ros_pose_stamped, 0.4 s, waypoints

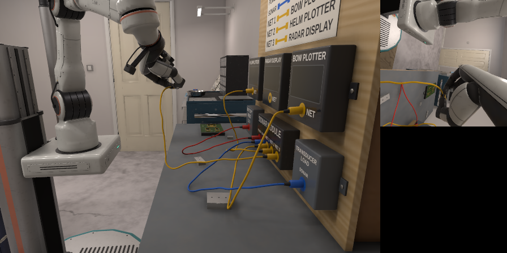R 446 -139 1115, 66 43 -62, -57 82 -5, 2, tips 25 49 154, 26 80 157, 9 64 89, -15 60 80, -31 59 72. Base. Camera 448 -959 1175, 5 97 -23, 100 -5 -1
pose: {position: {x: 0.4464, y: -0.1391, z: 1.1149}, orientation: {x: -0.279, y: 0.854, z: 0.110, w: 0.424}}
gripper: {position: 0.0015}
thumb: {thumb_x: 0.0254, thumb_y: 0.0494, thumb_z: 0.1544}
index: {index_x: 0.0264, index_y: 0.0805, index_z: 0.1565}
middle: {middle_x: 0.0093, middle_y: 0.0640, middle_z: 0.0889}
ring: {ring_x: -0.0147, ring_y: 0.0605, ring_z: 0.0798}
little: {little_x: -0.0310, little_y: 0.0592, little_z: 0.0724}
base: {forward: 0.0000, left: 0.0000, turn_left: 0.000}

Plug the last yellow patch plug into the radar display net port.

pose: {position: {x: 0.5401, y: -0.2404, z: 1.1389}, orientation: {x: -0.119, y: 0.891, z: 0.012, w: 0.439}}
gripper: {position: 0.0002}
thumb: {thumb_x: 0.0287, thumb_y: 0.0684, thumb_z: 0.1448}
index: {index_x: 0.0296, index_y: 0.0629, index_z: 0.1459}
middle: {middle_x: 0.0093, middle_y: 0.0634, middle_z: 0.0892}
ring: {ring_x: -0.0146, ring_y: 0.0605, ring_z: 0.0795}
little: {little_x: -0.0301, little_y: 0.0589, little_z: 0.0729}
